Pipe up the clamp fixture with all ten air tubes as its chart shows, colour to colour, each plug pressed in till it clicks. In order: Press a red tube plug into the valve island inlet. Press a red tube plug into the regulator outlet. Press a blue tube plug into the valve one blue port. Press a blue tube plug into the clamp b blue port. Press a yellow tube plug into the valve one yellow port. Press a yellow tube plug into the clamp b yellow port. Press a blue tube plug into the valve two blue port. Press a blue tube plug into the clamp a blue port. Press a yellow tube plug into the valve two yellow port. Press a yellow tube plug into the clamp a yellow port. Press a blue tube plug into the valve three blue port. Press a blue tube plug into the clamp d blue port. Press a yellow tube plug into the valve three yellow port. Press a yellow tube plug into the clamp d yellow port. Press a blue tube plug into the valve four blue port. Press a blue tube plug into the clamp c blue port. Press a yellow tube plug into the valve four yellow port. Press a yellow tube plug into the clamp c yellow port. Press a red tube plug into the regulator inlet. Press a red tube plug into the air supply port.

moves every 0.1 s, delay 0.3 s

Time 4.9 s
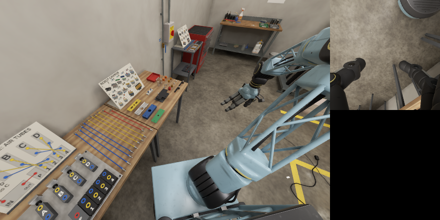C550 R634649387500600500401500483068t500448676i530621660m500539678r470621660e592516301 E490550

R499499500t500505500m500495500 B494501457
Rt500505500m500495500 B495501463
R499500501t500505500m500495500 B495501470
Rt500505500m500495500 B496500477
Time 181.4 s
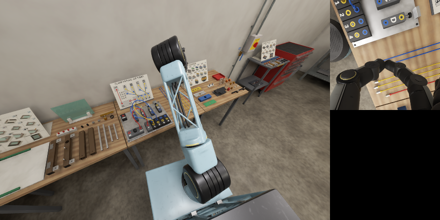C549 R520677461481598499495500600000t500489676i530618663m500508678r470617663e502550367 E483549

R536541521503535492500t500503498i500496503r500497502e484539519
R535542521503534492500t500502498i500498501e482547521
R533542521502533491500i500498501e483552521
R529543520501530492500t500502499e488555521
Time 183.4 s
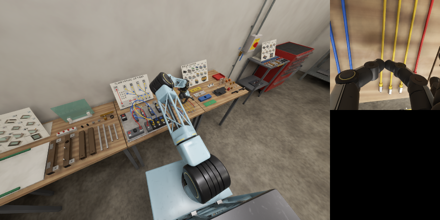C549 R555729481514599507587484546000t500488675i530610668m500508678r470610668e494601389 E483549

R501510498e501505501
R503506493t500505498i500501499m500491496r500501500e500499500
R507505486t500514493i500500501m500478488r500500501e499495499
R513505477t500521489i500495503m500466479r500495503e499490498
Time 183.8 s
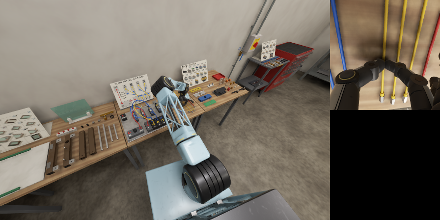C549 R556737481514599507588484546000t500488675i530610668m500508678r470610668e495608391 E483549

R518504470t500521489i500492505m500465478r500492505e501484497
R520504465i500494504m500465479r500493504e503481497
R519503463i500493504r500492504e504481497
R518503463t500520490r500493504e505481497
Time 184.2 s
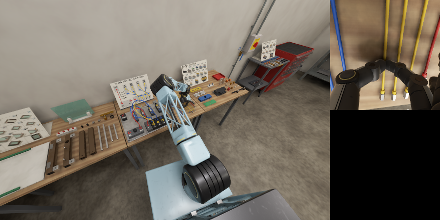C549 R559737474514599508588484546000t500491673i530608670m500508677r470608670e495605391 E483549

R519503463t500521490i500496502r500493503e507482498
R519503463i500497501r500495502e508483498
R518503465i500497501e510483498
R514503472i500497501e510488499
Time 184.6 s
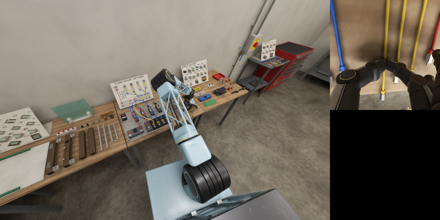C549 R567737460514599508588484546000t500492673i530600674m500508677r470599674e497596389 E483549

R510503481i500497501e507493500
R506503489e503499501
hold
hold
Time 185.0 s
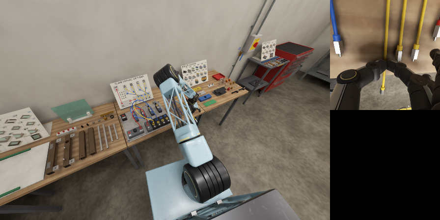C549 R572737448514599508588484546000t500492674i530597675m500508677r470595676e501588388 E483549

hold
R501500499
R501497498t500520490
R501492495500502499500t500514493i500508496m500473485r500508497
R502487491501504497500t500504498i500520489m500489495r500517491
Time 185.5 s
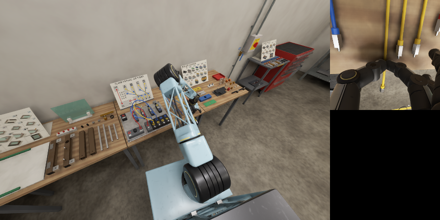C549 R574738446514599507588484546000t500492674i530595676m500508677r470595676e502587388 E483549

R504489482501508494500t500493501i500522487m500505500r500522487
R505494474502513492500t500495502i500520487m500503501
R507499468501516490500t500493501i500513490m500506500r500514489e461512488
R508501467501516489500t500497501m500503500r500509492e456522488
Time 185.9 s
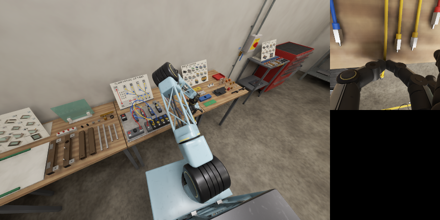C549 R574734443517598508589481542000t500491674i530608670m500508678r470606671e500585387 E483549

R506506473500513490500t500494500m500505500e463526491
R505510480500510492500t500493500i500501499m500507500e473525494
R504512489t500491500m500508500r500501499e484520498
R501509496500502498500e495513501
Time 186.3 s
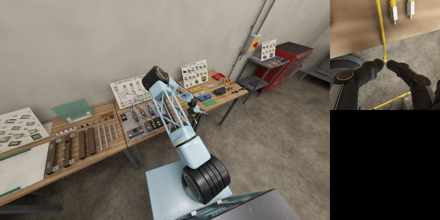C549 R578733430531595504592468521006t500485676i530624658m500514678r470623658e486588382 E483549

R499505500
Ri500502498
R500500500
hold
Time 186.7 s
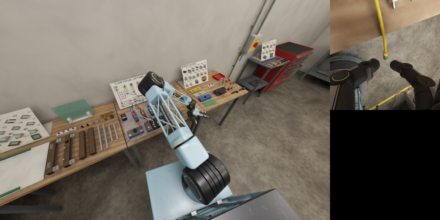C549 R579737426537593502592464515022t500476676i530623659m500521678r470625657e479595381 E483549

R500501500499500500500
R501502502497499500500
R502503505494499500500
R503506507491498499500
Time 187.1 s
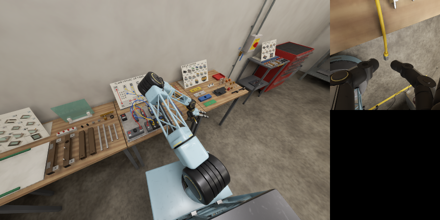C549 R578738426537593502592463515023t500475676i530623659m500522678r470625657e479596381 E483549

R504509507490498498500
R505512504492498498500
R507512501496499499500
R507512499
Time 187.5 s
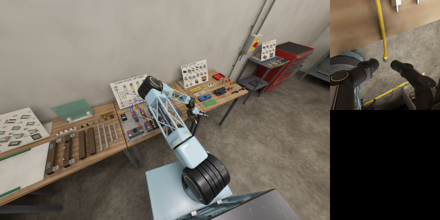C549 R579739428538592494591464520023t500475676i530623659m500522678r470625657e477602382 E483549

R505511499
R503509499500500500500
R502505499
R501502500
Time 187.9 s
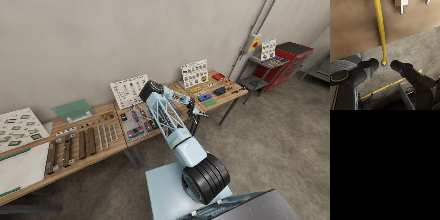C549 R582744428539591489590464523023t500475676i530623659m500522678r470625657e478611384 E483549

hold
hold
hold
Rt500503500i500502498m500497500
Rt500505500m500496500
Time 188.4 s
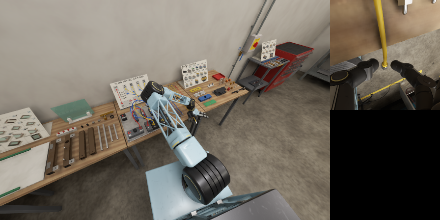C549 R583746428539591489590464523023t500475676i530623659m500522678r470625657e479613385 E483549

Rm500496500
Rt500505500m500496500
Rt500505500m500496500
Rt500505500m500496500
Rt500505500m500495500
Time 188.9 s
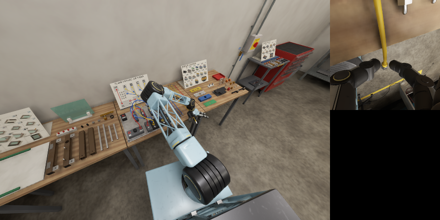C549 R583746428539591489590464523016t500479676i530622660m500518678r470625657e479613385 E483549

Rt500504498i500502498m500493497r500499501
Rt500512494i500499501m500479490r500495505
Rt500520490i500496504m500467482r500493506
Rt500522489i500493506m500466481r500493506
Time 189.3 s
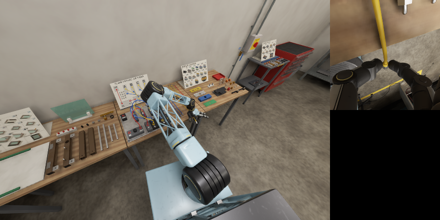C549 R583746428539591489590464523010t500483676i530622660m500516679r470625657e479613385 E483549

Rt500522489i500491506m500465481r500492506
Ri500492506r500492506
Ri500492505r500492506
Ri500492505r500492505
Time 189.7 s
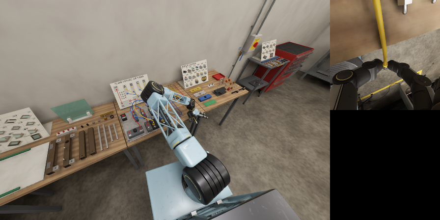C549 R583746428539591489590464523006t500484675i530616664m500514677r470618663e479613385 E483549

R501497499500499501500r500492505
R501490498501497503500i500494504r500493504
R502481497503495505500i500494503r500493504e510470500
R503473496504493508500e518457500
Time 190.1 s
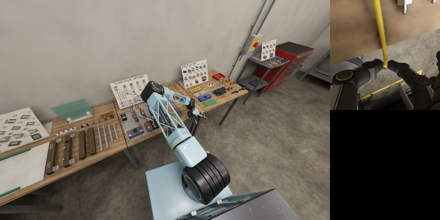C549 R583746428539591489590464524006t500484675i530606671m500514677r470608670e479613385 E483549

R503469495504492509500i500499500r500495502
R505466495504491510500i500498501
R505465495504491511500i500497501r500497501
R505464495504492511500r500496502
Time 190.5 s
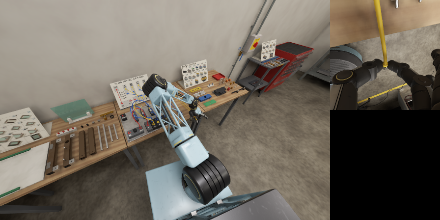C549 R584738427532595496591471530006t500484675i530599675m500514677r470601674e484601385 E483549

R505464495504492511500e543447488
R504460494504491512500i500498501e543448484
R505453494505491513500e543448479
R506449494505491513500
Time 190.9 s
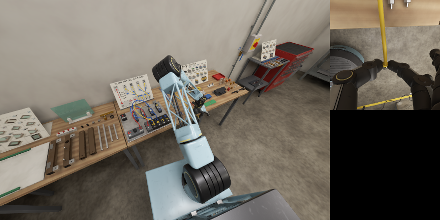C549 R585724425517598505590482540006t500484675i530596676m500514677r470596676e501575383 E483549

R506444494506490513500
R505437495507490513500e535452465
R505432494508491512500
R504429494508492510500
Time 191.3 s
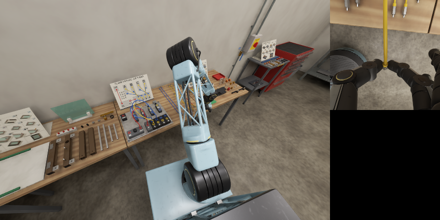C549 R586704423499599514586494551006t500484675i530595676m500514677r470594677e518553374 E483549

R504426496509492510500e521459454
R504424496509492510500e518464453
R503426495509492510500e518469455
R502430494509491510500e517474459
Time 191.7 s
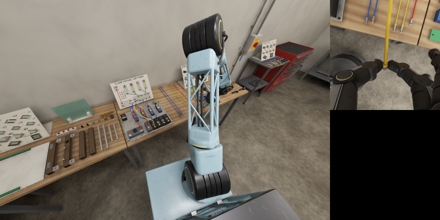C549 R588675421482595525579499562006t500484675i530595676m500514677r470594677e531532356 E483549

R498439493508488510500
R493454492506483509500
R488471490504478508500
R482488488503473508500
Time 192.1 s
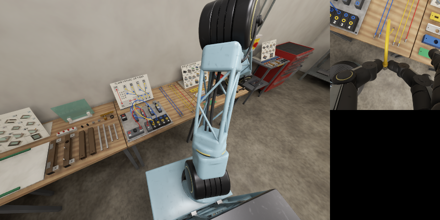C549 R588648419469589534572499570006t500485675i530595676m500514677r470594677e538518337 E483549

R477501485502470507500
R473512483501467506500
R470517483500465506500e504516528
R469520483499465506500e500518531
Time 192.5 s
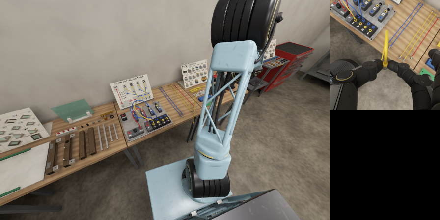C549 R582634413448581526543499590006t500485675i530595676m500514677r470594677e543515332 E483549

R468520483498465506500
R468520482498465505500
R466522483498467505500
R464527485497471504500
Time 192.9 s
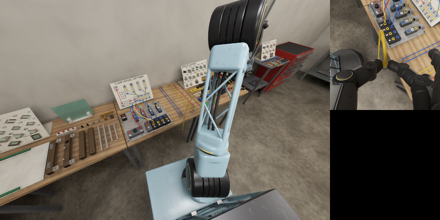C549 R569641405436577497495499600006t500485675i530595676m500514677r470594677e545521340 E483549

R461533487497477503500
R458539488498484502500e481516520
R456546489499491501500e479517520
R453552491e480518521
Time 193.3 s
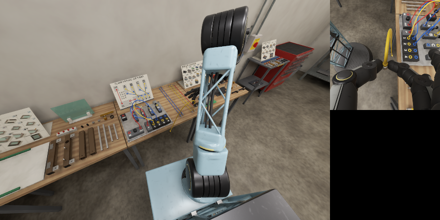C549 R557649399438573470456499590006t500485675i530595676m500514677r470594677e542527349 E483549

R452556493499502500500e482520522
R452556495500505500500e483522522
R453552499501506500500
R455546506501509499500
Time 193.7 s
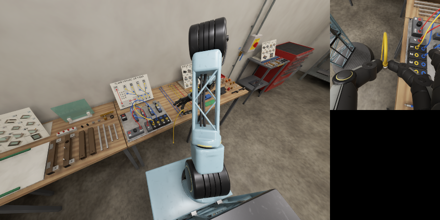C549 R536671394442570459442500581006t500485675i530595676m500514677r470594677e535534358 E483549

R458538515501512499500
R461530524501515500500
R463523530501517500500e489515511
R465518533501519499500e488512508
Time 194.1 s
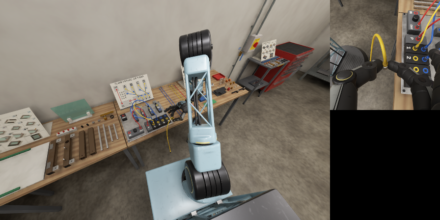C549 R516692395439570464450501587006t500485675i530595676m500514677r470594677e528544368 E483549

R467516532501518499500e489510506
R469516526501515500500
R470516518501511500500
R472516510501507500500
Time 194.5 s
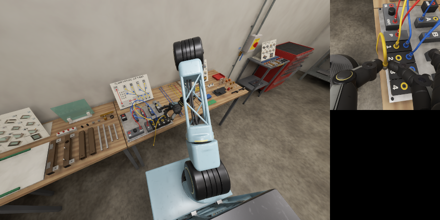C549 R501702408433571479471501596006t500485675i530595676m500514677r470594677e523551373 E483549

R475515504501504500500
R481513501501503500500
R486509499
R491506498
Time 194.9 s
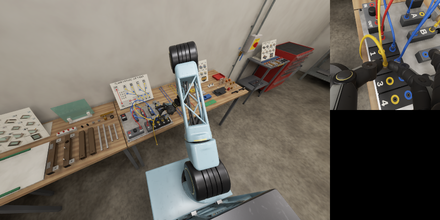C549 R489708414431571487483501599006t500485675i530595676m500514677r470594677e518555376 E483549

R495503499
R498501500
hold
R500500500
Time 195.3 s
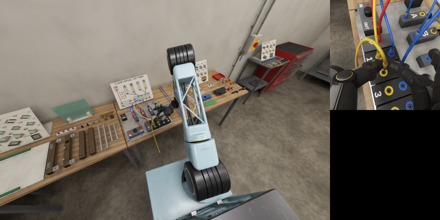C549 R483713414431571489485500599006t500485675i530595676m500514677r470594677e516558377 E483549

hold
hold
hold
hold
